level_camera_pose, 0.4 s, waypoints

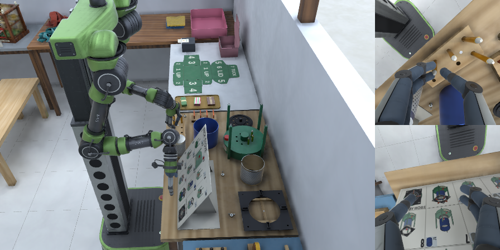R -112 1188 979, 0 100 0, 6 0 100, 87, tips 0 -53 146, 12 52 147, -12 52 147. L -122 1238 1452, 0 100 0, 70 0 71, 8, tips 0 14 145, 12 -11 147, -12 -12 147. Base. Camera 1327, -2 65 76, 100 4 0
R472797495500600500506500600087t500500500i500500500m500500500 L470810613500600500570500571008t500500500i500500500m500500500 B500500500

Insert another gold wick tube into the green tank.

R472797495500600500506500600088i500501500m500501500 L470811613500600500570500571000t500494500i500506500m500507500 B501500500
